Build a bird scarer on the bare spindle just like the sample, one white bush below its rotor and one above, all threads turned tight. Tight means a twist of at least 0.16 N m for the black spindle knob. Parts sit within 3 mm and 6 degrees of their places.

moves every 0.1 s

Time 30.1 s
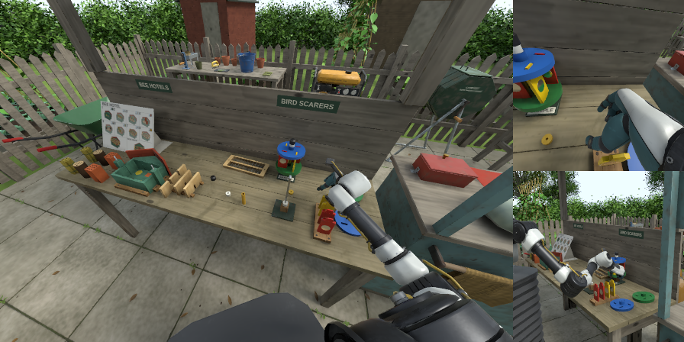C543 R579643383462587533565500576034t515513625i515581625m507543574r490540566l478540559e598613269

R557510514500507500500
R557511514500508500500m500500501l501499501
R556511514501511499500
R556511514501512499500
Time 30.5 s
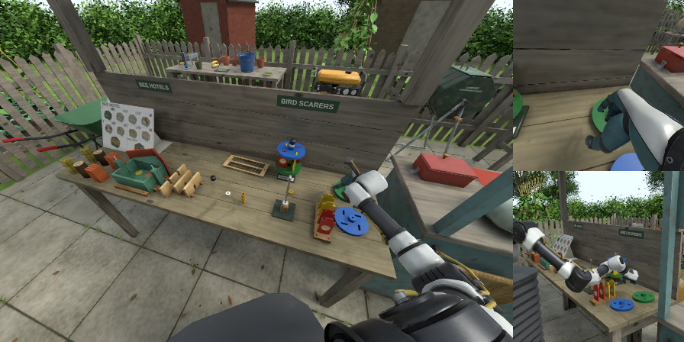C543 R602647389466586537573500568034t515513625i515581625m506543574r490540566l479539560e602606272

R553510514500513499500
R548511513500513500500
R534513509500510500500
R519513505500506499500
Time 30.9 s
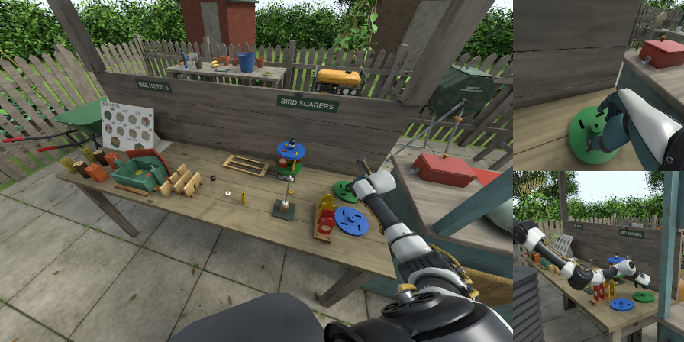C543 R619652393471586541582501557034t515513625i515581625m506543575r490540566l479539560e598607278

R506509501
R500505500
R499501499
hold
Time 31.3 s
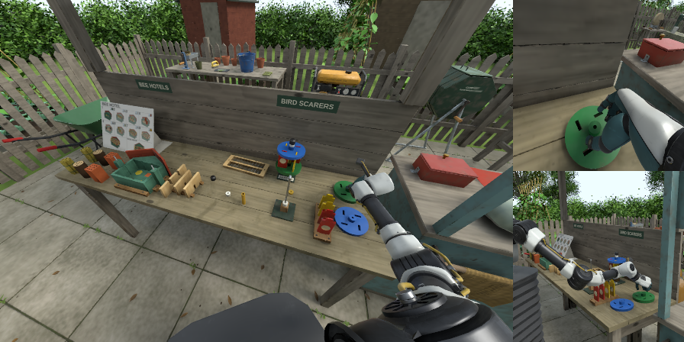C543 R620655394472587541583500556034t515513625i515581625m506543575r490540566l479539560e596608280

hold
R499508499t500505500i500495500
R499518499
R499525499501501501500t500505500i500495500
R499522499t500505500i500495500
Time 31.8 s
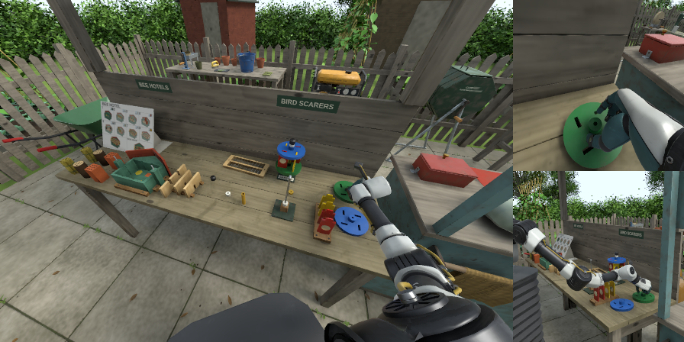C543 R620661394472587542583500556027t515517625i515576625m507543575r490540566l479539560e593610281

R499514499t500504500i500495500
Rt500505500i500495500
Rt499505500i500494500
Rt499506499i500494500
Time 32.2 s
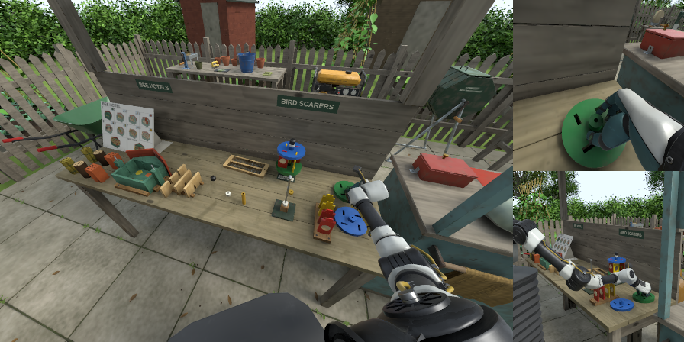C543 R620664394472586542583500555021t516521625i515570626m507543575r490540566l479539560e591611282

Rt499507499i500494500
Rt499506500i500499500
Rt499501500
R498501499499500500500t500507498i501490497m500500499r500500499l500500499
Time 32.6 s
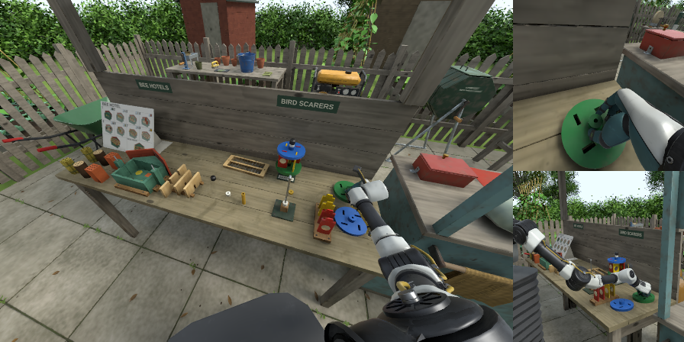C543 R620664394472586543583500555015t516526625i515568626m507543575r490540566l479539560e591611282

Rt500514496i502482495m500500497r500500497l500500497
Rt501520493i503476492
Rt501520494i504478493m500500497r500500497l501500497
R498501498t501521494m500500497r500500497l501501497
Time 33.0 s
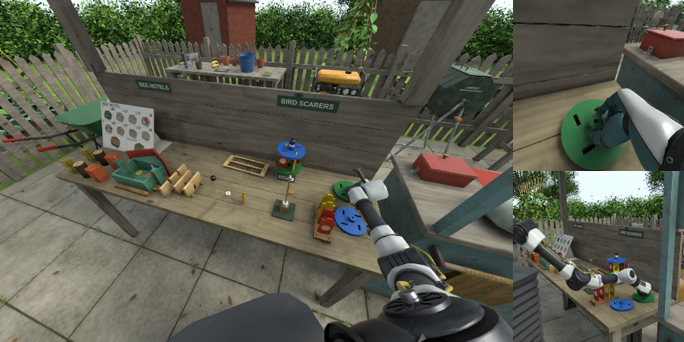C543 R620664395472586542583500555013t516527624i515565625m507543571r490540562l479539556e591611283

Rm500500497r500500497
Rt500520494m500500497r500500497l500500498
R499499499m500500497r500500497l500500498
R498496499
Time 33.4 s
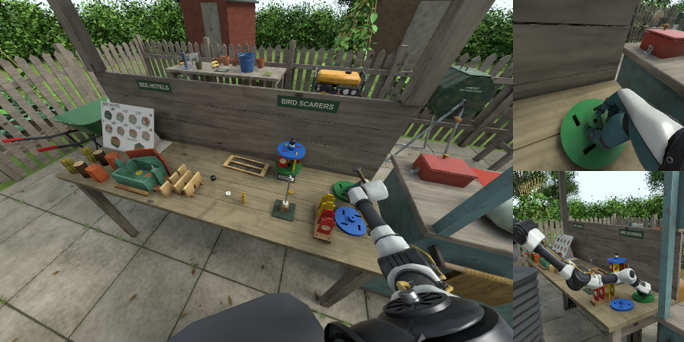C543 R620664394472586542583500555012t516527624i516565625m507543567r491540559l479540553e591611282

R497485499500499500500m500500497r500501498l500501498
R492472498500497500500
R479462497501491500500
R463460495500485500500t505520494m500501498r499501499l500501499
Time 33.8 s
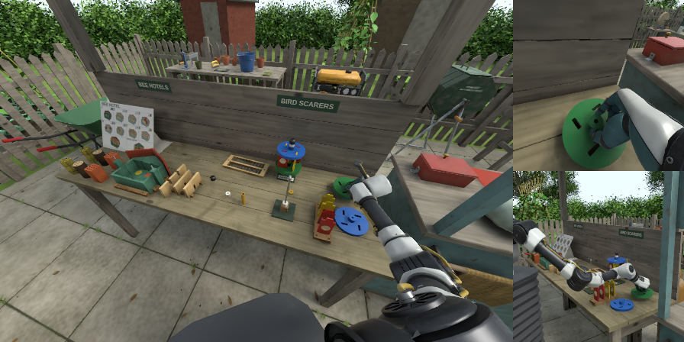C543 R615655393469586540579500561012t513527624i517565625m507543565r491541557l479541552e595609279

R453462494500480500500
R450462494500479500500
R450461493500478500500t505520494m500501499r500501499
R451459493500478500500
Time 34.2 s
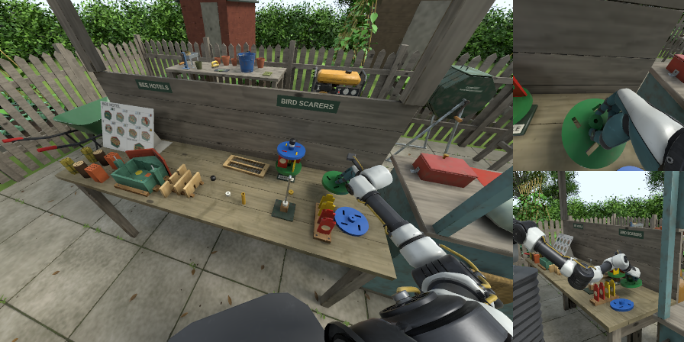C543 R596642391460587530561500580013t514527624i517565625m507545563r490542556l478541551e603604275

R454457492500478500500
R456455491500479500500
R458453489500479500500
R458451488500479501500
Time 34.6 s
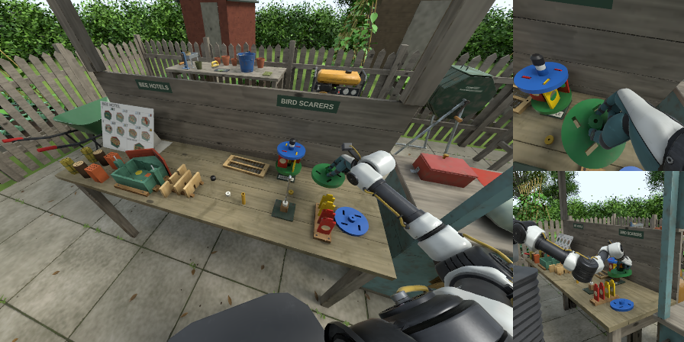C543 R580626387454587519537500593013t515527624i517565625m507545563r490542556l478541551e610594275

R459452487500479501500
R459453487500479501500
R458456486500479500500t505520494r500501500
R457461485500478500500
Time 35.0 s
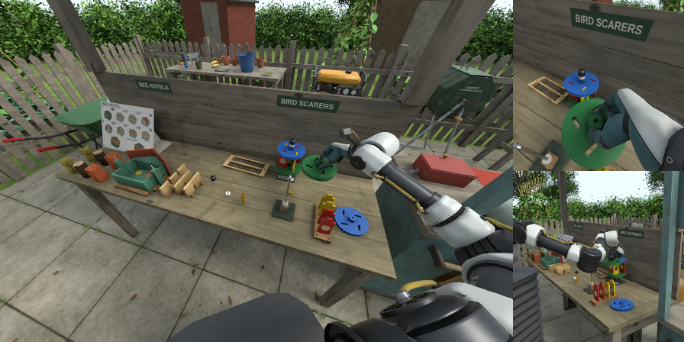C543 R564610381450587505511500599013t516527624i517565625m507545563r490543556l478541551e614583278

R455468483500478500500
R455475482500478500500
R455482480500478500500
R455488480500478501500
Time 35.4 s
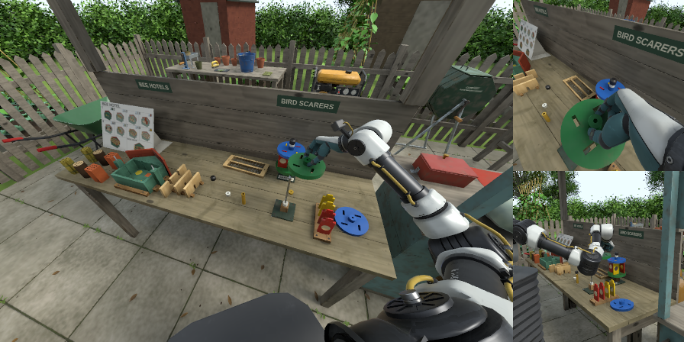C543 R548602373451587491482500598013t517527624i517565625m507545563r490543556l478541551e609588284

R457493480500479501500
R460497481500481500500
R472504486500487500500
R484509492500493500500
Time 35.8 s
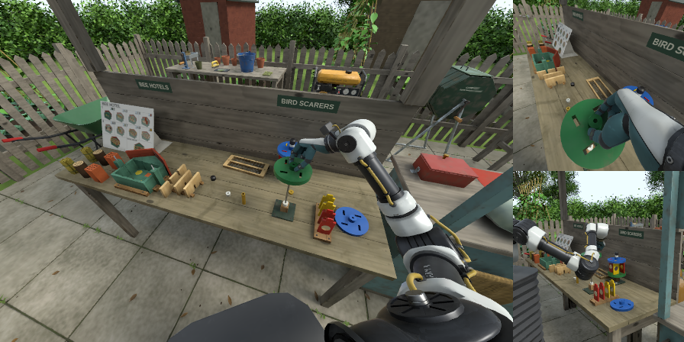C543 R536602367454587481461500592013t517527624i517565625m507545563r490543556l478541551e599598289

R494509496
R498505498
R500501499
hold
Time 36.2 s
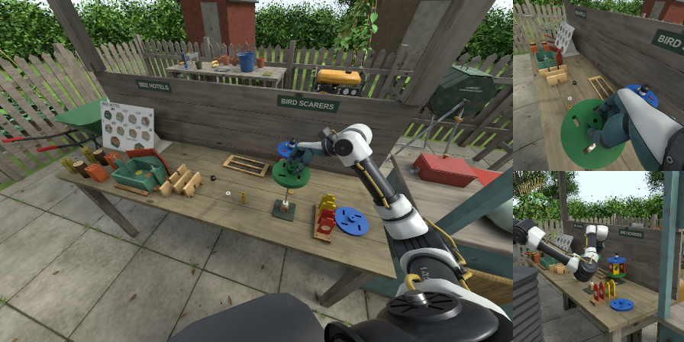C543 R535605366454587480460500592013t517527624i517565625m507545563r490543556l478541551e597600289

hold
hold
R500499500500503499500
R500500500501506499500
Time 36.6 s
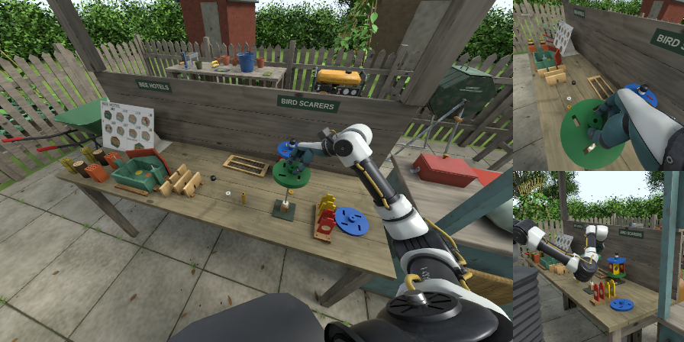C543 R535605367454587481462500592013t517527624i517565625m507545563r490543556l478541551e597600288

R500500500501506499500
R499500499
R499501500
R499503499
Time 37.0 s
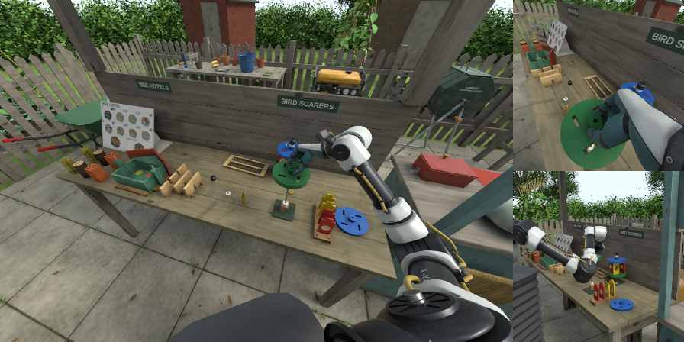C543 R535606367454587484466500594013t517527624i517565625m507545563r490543556l478541551e597601287

R499503499
R499502499
R499500499
hold
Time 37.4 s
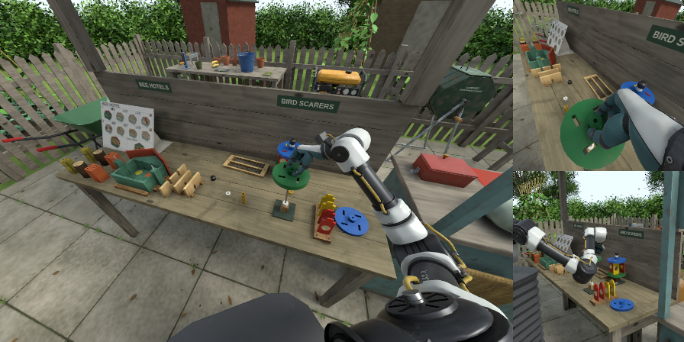C543 R535608367454587484466500594013t517527624i517565625m507545563r490543556l478541551e597602287

hold
hold
R499503499501500499500
R499507499
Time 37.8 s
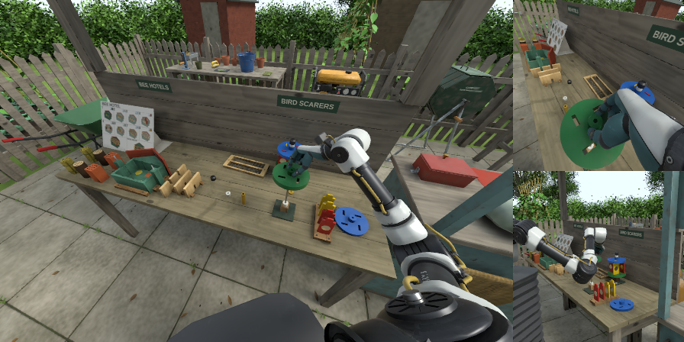C543 R535609367454588484466499594013t517527624i517565625m507545563r490543556l478541551e597602286

R498507498
R499502499
hold
hold
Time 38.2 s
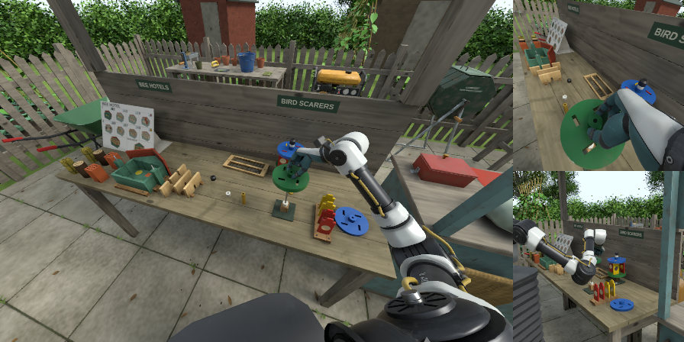C543 R535610367455588484466499594013t518527624i517565625m507545563r490543556l478541551e597603285

hold
R499509499
R499521499
R499532499
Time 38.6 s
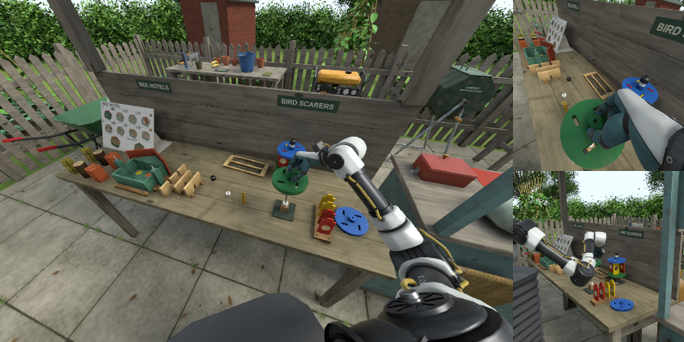C543 R535616367455588484466499594013t518527624i516565625m507545563r490543556l478541551e596605284

R499534499501499499500
R499536499
R499537499
R499537499
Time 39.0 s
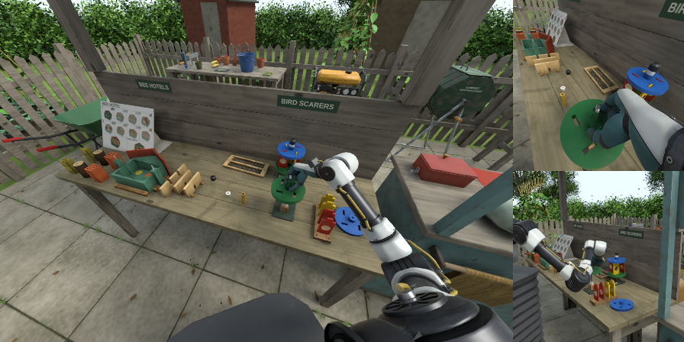C543 R535630367455588484465499594013t518527624i517565625m507545563r490543556l478541551e592612280

R499537499
R499535500
R499532499
R499525499
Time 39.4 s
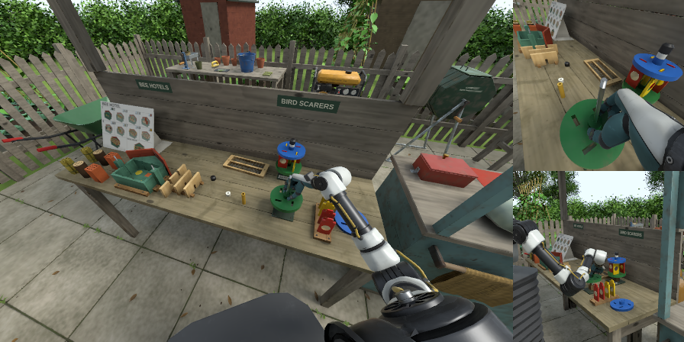C543 R535644367455588484465499594013t518527624i516565625m507545563r490543556l478541551e587618276

R499517499
R499508500
R499503499
R499500499
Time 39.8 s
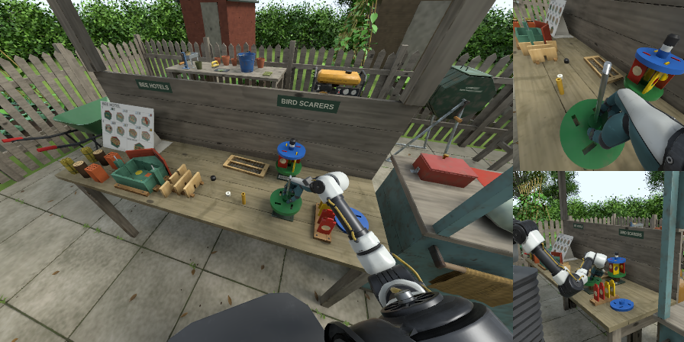C543 R535648367455588484465499594013t518527624i516565625m507545563r490543556l478541551e585620275

hold
hold
R499499499500499500500t501511497i501490497
R500498500t499500500i500499500
Rt500498500i500502500
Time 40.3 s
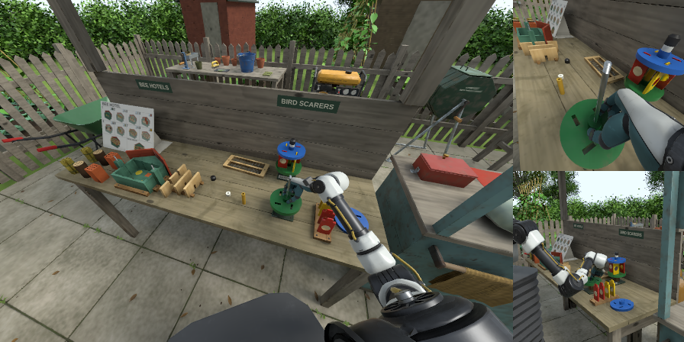C543 R535648367455588484464499593015t518525624i516566626m507545563r490543556l478541551e585620275

R501496500t500496500i500504500
R504488501t500491500i500511500m500499503r500499502l500499501
R508479503t498491500m500499506r500498504l501497503
R511472509t498495500i499507500r500499503l500498505
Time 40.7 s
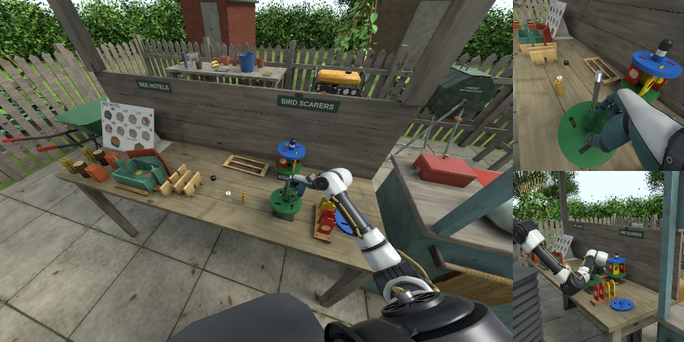C543 R537644368455588484464499593029t517517624i516576626m507544567r490541559l479539553e588617276

R510471516i499502500m500500506r500499506
R503470527500501500500m500500505l500500502
R493471534m499499505r500499505l501500502
R478468531499502501500r500500502
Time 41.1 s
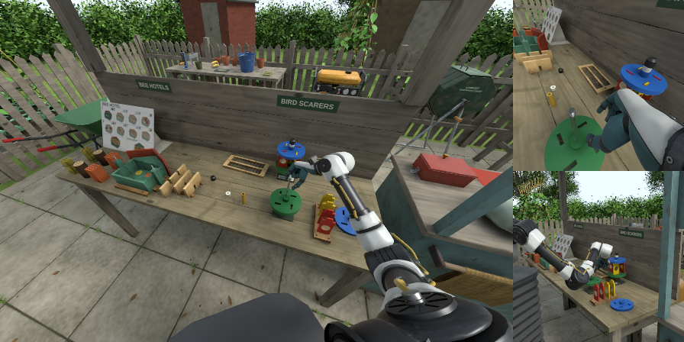C543 R538633379455588484465499594029t516516624i515577626m506543573r490540565l479539557e584614286

R468466523499502501500r500500502l500500502
R460465516499503501500l500500502
R459469512499503501500
R463477510
